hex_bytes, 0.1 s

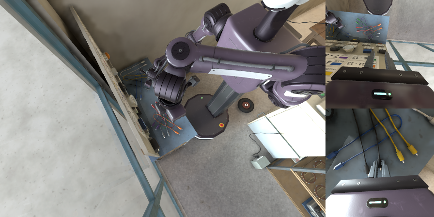R -164 1111 582, -31 94 14, 40 -1 92, 11. L 6 547 168, 1 100 0, 50 -1 -87, 30. Base. Camera 1125, -4 95 32, 100 4 0

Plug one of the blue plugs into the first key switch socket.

84481179183080077AFFF800800800800800800BA9800800800
